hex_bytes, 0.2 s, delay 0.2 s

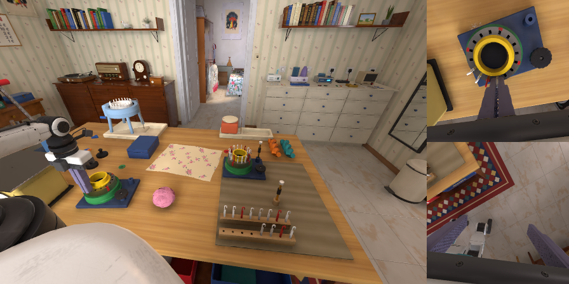R 434 191 -16, 0 100 0, 70 0 -72, 128. L -473 481 450, 0 100 0, 98 0 -18, 3. Base. Head 46 32. Camera 574, 0 52 85, 100 0 0

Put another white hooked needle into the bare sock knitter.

8008008008008008000007FF8007F1800800800DC4800800800800800
